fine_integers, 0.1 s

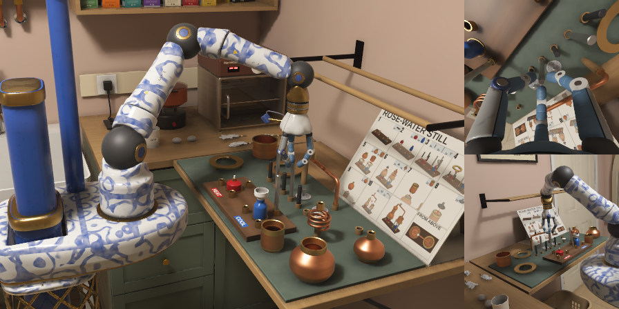R 533 -24 135, 0 -1 -100, 96 28 0, 20, tips 0 -19 147, 16 9 147, -16 9 147. Base. Camera -116 -1215 708, 33 86 -38, 94 -35 3
53283,-2391,13518,18764,25146,-83,2029,0,-1850,14672,1554,878,14727,-1568,900,14693,0,0,0

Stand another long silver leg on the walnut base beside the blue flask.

53260,-2427,12513,18761,25136,-6,1022,0,-1359,14673,969,586,14677,-1078,606,14694,14,-5,0
